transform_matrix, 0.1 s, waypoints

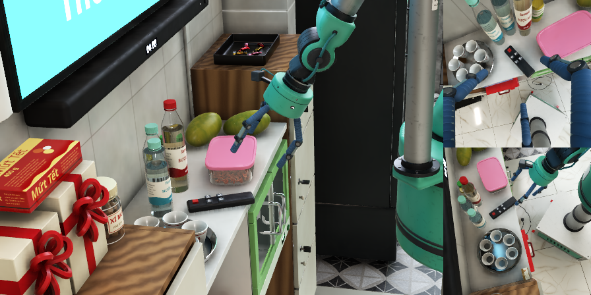R 376 342 165, 37 37 -85, 89 -39 22, 128. Camera -1006 1157 913, 80 -42 -42, -49 -87 -7
matrix: 0.253 0.894 0.371 0.376 0.843 -0.391 0.368 0.342 0.474 0.220 -0.853 0.165; gripper: 0.128

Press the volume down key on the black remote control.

done
